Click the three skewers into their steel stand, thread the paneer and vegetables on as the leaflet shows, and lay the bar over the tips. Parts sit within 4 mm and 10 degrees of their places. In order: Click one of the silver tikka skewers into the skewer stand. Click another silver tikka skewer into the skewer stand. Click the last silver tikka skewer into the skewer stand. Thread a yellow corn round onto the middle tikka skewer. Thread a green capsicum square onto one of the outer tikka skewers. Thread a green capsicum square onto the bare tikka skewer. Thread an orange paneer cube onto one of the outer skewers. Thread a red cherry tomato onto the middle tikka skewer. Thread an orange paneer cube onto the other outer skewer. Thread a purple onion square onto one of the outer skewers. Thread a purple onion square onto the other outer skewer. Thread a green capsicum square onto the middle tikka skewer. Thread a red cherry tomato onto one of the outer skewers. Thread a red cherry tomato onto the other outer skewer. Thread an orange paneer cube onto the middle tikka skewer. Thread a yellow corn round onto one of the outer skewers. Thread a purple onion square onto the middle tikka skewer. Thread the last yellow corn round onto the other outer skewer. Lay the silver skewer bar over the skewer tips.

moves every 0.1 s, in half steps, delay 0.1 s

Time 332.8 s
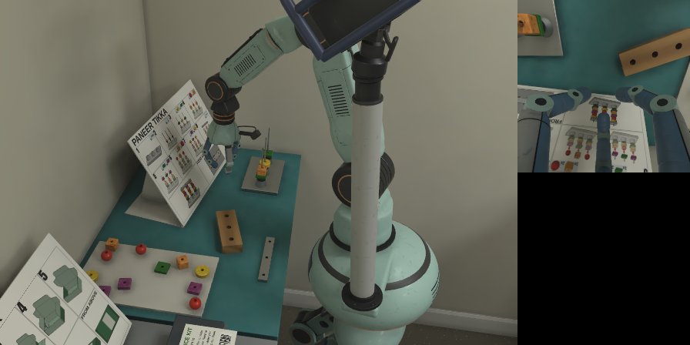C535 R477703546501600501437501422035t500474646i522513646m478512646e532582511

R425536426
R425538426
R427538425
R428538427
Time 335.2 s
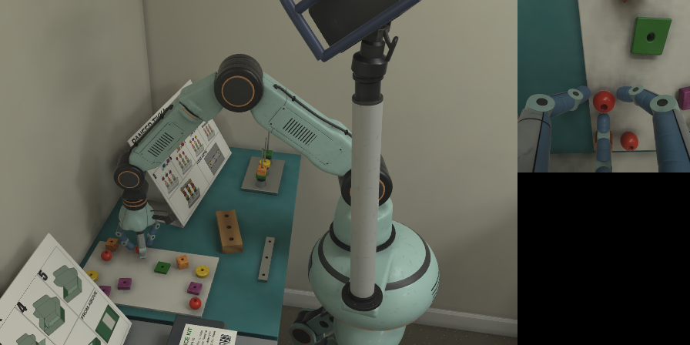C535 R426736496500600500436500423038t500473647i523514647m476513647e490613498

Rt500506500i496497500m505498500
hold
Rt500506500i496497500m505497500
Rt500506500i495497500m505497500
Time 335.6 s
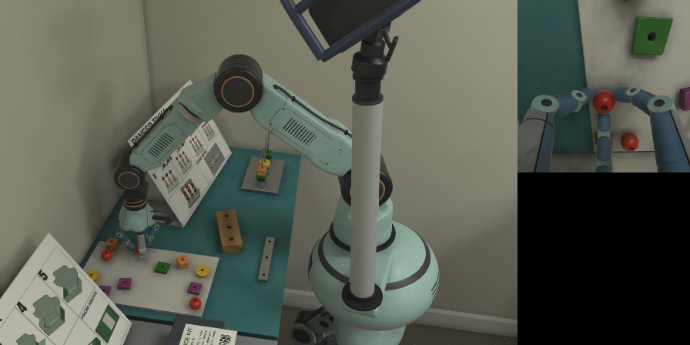C535 R426736496500600500436500423030t500478647i520511647m480512647e490613498

Rt500506500i495497500m505497500
Rt500502499i498499499m502499499
Rt500505497i494496496m506496496
Rt500508495i490494494m510494494
Rt500509496i488493494m512493494
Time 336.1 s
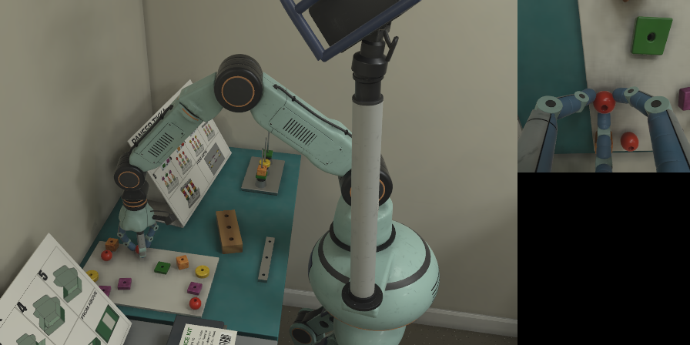C535 R426736496500600500436500423026t500480647i518511647m482511647e490613498

Ri489494495m511494495
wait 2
R500498500
R500494500
R500490500
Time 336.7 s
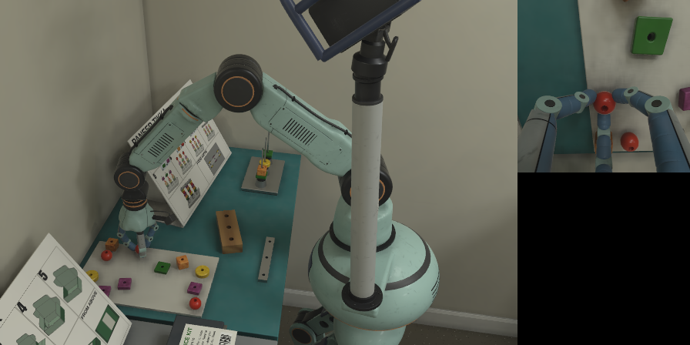C535 R426736496500600500436500423024t500481646i518510646m483510646e490613498

R503484501
R507468507
R516454518
R533446538
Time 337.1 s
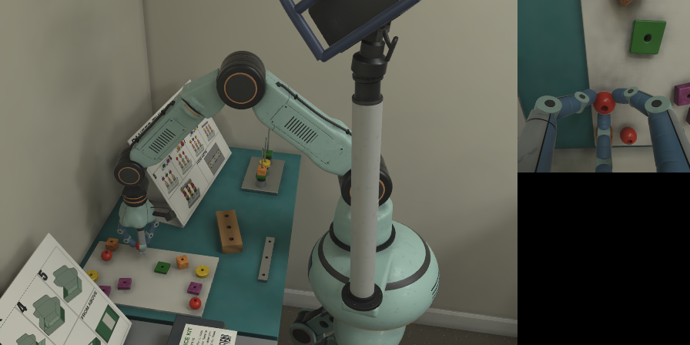C535 R427732497500600500436500423024t500481646i518510646m483510646e492610498

R548444555
R559448567
R562456572
R563460574
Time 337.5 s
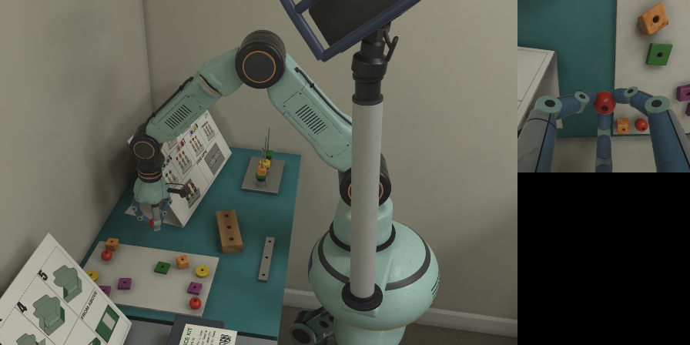C535 R437720508499600500436499423024t500481646i518510646m483510646e503599503

R564464576
R568468578
R568470578
R568472578
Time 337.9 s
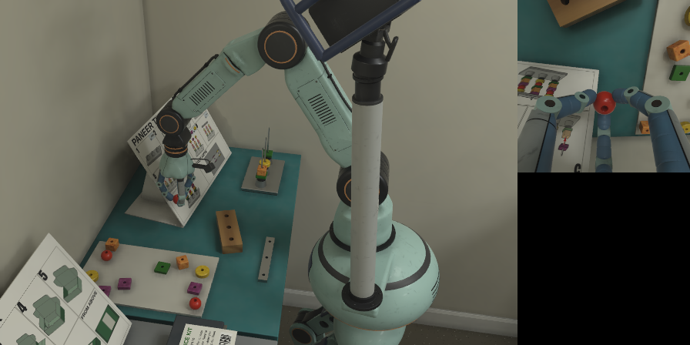C535 R451712524499600500436499423024t500481646i518510646m483510646e515591509

R568474578
R568476578
R566478579
R567478581
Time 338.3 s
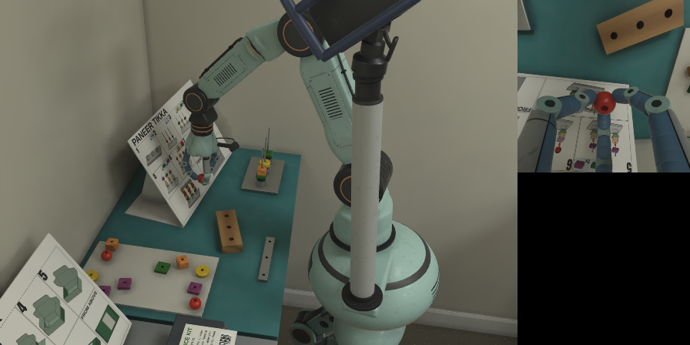C535 R466706541499600499436499423024t500481646i518510646m483510646e525585512

R569480580i488495495
R568480578
R569482580
R567484581
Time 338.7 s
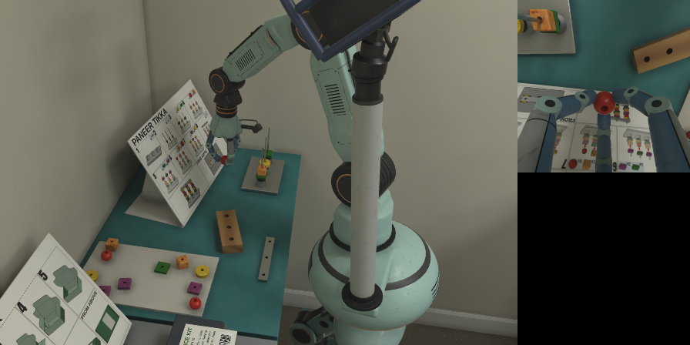C535 R481701559499600499436499423024t500481646i518510646m483510646e533583515

R567484581
R567486581
R568490578502498496500
R563492574
